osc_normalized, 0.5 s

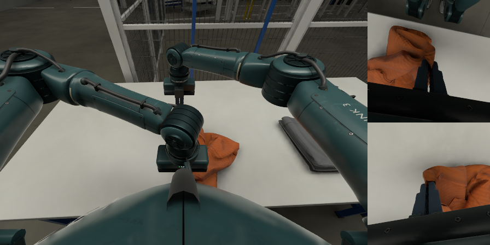R 556 16 964, 1 1 -100, 0 -100 -1, 3. L 265 2 965, 0 1 -100, 0 100 1, 5. Base. Head 0 48. Camera 108 -1 1360, 67 0 -74, 0 -100 0

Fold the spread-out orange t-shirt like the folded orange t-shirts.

[0.000, 0.000, 0.000, 0.000, 0.000, 0.000, 1.00, 0.000, 0.000, 0.000, 0.000, 0.000, 0.000, 0.92, 0.014, 0.547, 0.000, 0.000, 0.000]
